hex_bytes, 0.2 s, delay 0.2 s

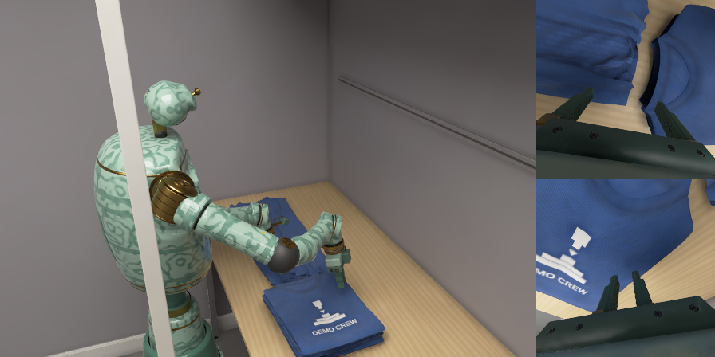R 195 968 1323, 19 98 -6, 25 1 97, 24. L -14 985 1470, 27 96 3, 30 -5 -95, 107. Base. Camera 1072, -2 41 91, 100 4 0

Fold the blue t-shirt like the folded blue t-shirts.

800800800800800800C8980185980B7E37FB8760637F279E87B
